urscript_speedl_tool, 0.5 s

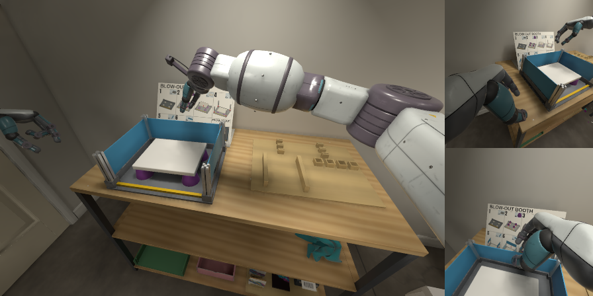R -149 278 678, -49 85 17, 22 -7 97, 31, tips 21 32 153, 30 84 154, 5 84 154. L -617 345 504, 53 82 -20, -35 0 -94, 25, tips 22 -26 154, 22 -90 155, 9 -54 93. Base. Head -9 36. Camera 533, 0 59 81, 100 0 0

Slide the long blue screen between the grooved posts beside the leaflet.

speedl(in_tool([-0.103, -0.170, -0.106, -0.01, 0.00, 0.00]), a=5) # right
rq_move(128) # right
set_thumb([0.000, -0.019, 0.000]) # right
set_index([0.000, 0.020, 0.000]) # right
set_middle([0.000, 0.020, 0.000]) # right
speedl(in_tool([0.000, 0.000, 0.000, 0.00, 0.00, 0.00]), a=5) # left
rq_move(200) # left
set_thumb([0.000, 0.000, 0.000]) # left
set_index([0.000, 0.000, 0.000]) # left
set_middle([0.000, 0.000, 0.000]) # left
set_base([0.000, 0.000, 0.000])
set_head([0.00, 0.00])
